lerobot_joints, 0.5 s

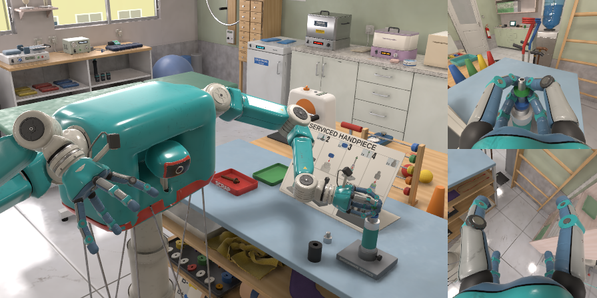R joints 8 81 37 143 -91 85 -27, 350 -353 447, 74 20 -64, -2 -95 -31, 126, tips 0 -73 123, 72 0 123, 0 72 123, -72 0 123. L joints 38 65 -69 110 -28 -73 -115, 554 395 199, 94 31 -11, 29 -65 70, 5, tips 0 9 121, 10 0 121, 0 -10 121, -10 0 121. Torso joints 552. Base. Camera 906 -789 869, -56 73 -39, 79 61 0
{"right_j1.pos": 8.2, "right_j2.pos": 81.3, "right_j3.pos": 37.3, "right_j4.pos": 142.6, "right_j5.pos": -91.0, "right_j6.pos": 85.2, "right_j7.pos": -27.3, "right_grip.pos": 100, "right_thumb_x.pos": 0.0, "right_thumb_y.pos": -72.6, "right_thumb_z.pos": 123.2, "right_index_x.pos": 72.4, "right_index_y.pos": 0.0, "right_index_z.pos": 123.3, "right_middle_x.pos": 0.0, "right_middle_y.pos": 72.4, "right_middle_z.pos": 123.3, "right_ring_x.pos": -72.4, "right_ring_y.pos": 0.0, "right_ring_z.pos": 123.3, "left_j1.pos": 38.5, "left_j2.pos": 64.6, "left_j3.pos": -69.1, "left_j4.pos": 110.3, "left_j5.pos": -28.0, "left_j6.pos": -73.4, "left_j7.pos": -115.1, "left_grip.pos": 4, "left_thumb_x.pos": 0.0, "left_thumb_y.pos": 8.9, "left_thumb_z.pos": 120.7, "left_index_x.pos": 9.8, "left_index_y.pos": 0.0, "left_index_z.pos": 121.3, "left_middle_x.pos": 0.0, "left_middle_y.pos": -9.6, "left_middle_z.pos": 121.3, "left_ring_x.pos": -9.5, "left_ring_y.pos": 0.0, "left_ring_z.pos": 121.3, "t1.pos": 552.0, "forward.pos": 0.0, "left.pos": 0.0, "turn_left.pos": 0.0}

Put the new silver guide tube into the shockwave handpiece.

{"right_j1.pos": 8.3, "right_j2.pos": 81.4, "right_j3.pos": 37.2, "right_j4.pos": 142.5, "right_j5.pos": -91.0, "right_j6.pos": 85.1, "right_j7.pos": -27.3, "right_grip.pos": 100, "right_thumb_x.pos": 0.0, "right_thumb_y.pos": -72.5, "right_thumb_z.pos": 123.2, "right_index_x.pos": 72.3, "right_index_y.pos": 0.0, "right_index_z.pos": 123.3, "right_middle_x.pos": 0.0, "right_middle_y.pos": 72.3, "right_middle_z.pos": 123.3, "right_ring_x.pos": -72.3, "right_ring_y.pos": 0.0, "right_ring_z.pos": 123.3, "left_j1.pos": 38.1, "left_j2.pos": 63.8, "left_j3.pos": -69.1, "left_j4.pos": 109.5, "left_j5.pos": -29.0, "left_j6.pos": -73.8, "left_j7.pos": -114.3, "left_grip.pos": 0, "left_thumb_x.pos": 0.0, "left_thumb_y.pos": -9.7, "left_thumb_z.pos": 107.1, "left_index_x.pos": -4.1, "left_index_y.pos": 3.0, "left_index_z.pos": 113.4, "left_middle_x.pos": -1.0, "left_middle_y.pos": 15.3, "left_middle_z.pos": 102.3, "left_ring_x.pos": 12.5, "left_ring_y.pos": 3.0, "left_ring_z.pos": 106.2, "t1.pos": 552.0, "forward.pos": 0.0, "left.pos": 0.0, "turn_left.pos": 0.0}
